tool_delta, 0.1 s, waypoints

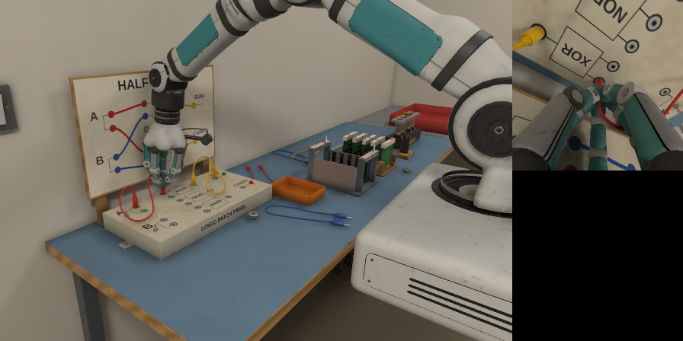R -223 360 892, -11 99 1, -82 -9 -57, 5, tips 0 -5 147, 7 2 144, 6 13 149, -7 11 149, -9 1 145. Base. Camera 440, 0 35 94, 100 -1 0

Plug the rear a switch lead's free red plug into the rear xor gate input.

R500500497498500500495t500509495i485500491m498494497r504492496l514502490 B501501499
